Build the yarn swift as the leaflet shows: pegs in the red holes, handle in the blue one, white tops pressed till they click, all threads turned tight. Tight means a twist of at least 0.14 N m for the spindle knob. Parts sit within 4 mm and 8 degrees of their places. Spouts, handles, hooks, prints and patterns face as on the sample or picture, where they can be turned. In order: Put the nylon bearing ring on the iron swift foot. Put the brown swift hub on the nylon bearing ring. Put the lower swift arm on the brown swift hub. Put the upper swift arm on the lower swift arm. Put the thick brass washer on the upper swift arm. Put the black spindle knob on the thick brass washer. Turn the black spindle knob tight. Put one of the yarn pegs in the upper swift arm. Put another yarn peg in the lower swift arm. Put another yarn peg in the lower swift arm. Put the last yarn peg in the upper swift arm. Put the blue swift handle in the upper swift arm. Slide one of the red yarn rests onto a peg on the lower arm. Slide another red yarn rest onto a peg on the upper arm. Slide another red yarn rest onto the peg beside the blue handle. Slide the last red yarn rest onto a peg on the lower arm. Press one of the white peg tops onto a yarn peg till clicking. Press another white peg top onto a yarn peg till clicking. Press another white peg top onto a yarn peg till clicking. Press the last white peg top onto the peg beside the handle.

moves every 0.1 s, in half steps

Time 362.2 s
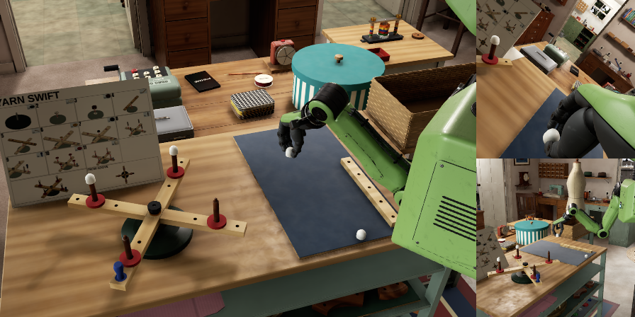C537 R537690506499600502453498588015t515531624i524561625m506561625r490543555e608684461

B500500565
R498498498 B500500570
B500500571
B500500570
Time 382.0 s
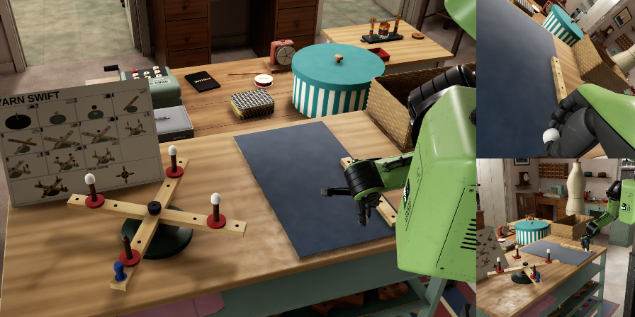C537 R585719478520598495522501597015t515531624i524562625m506560625r490543556e641660471

R490476497494466487500t500509497i499497499m500496498
R488474496494466489500
R482474495493466491500
R479476495493466491500
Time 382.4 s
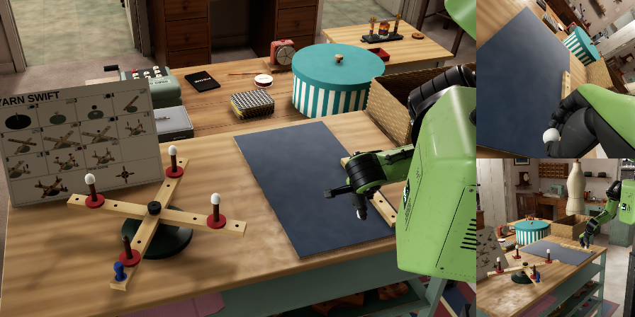C537 R583713477530595497496505600016t515531624i523563625m506561625r490543556e640657475

R477482493494466489500
R477488493492468489500
R479492493492468487500t500510497i499496499m500495498
R481496493492468487500
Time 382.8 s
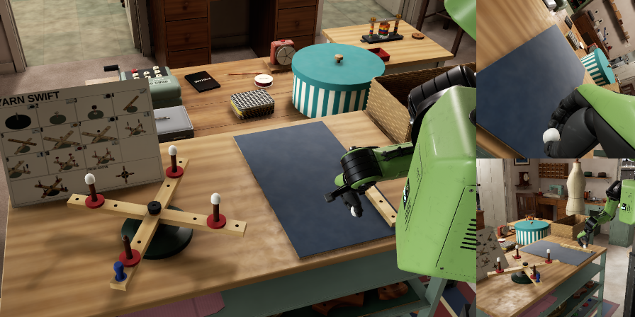C537 R578710476539592500472512595016t515531624i523563625m506561625r490543556e637660475

R475496492492468487500t500511497i499495499
R469494491492468489500
R455492487491466493500
R444490484490468499500
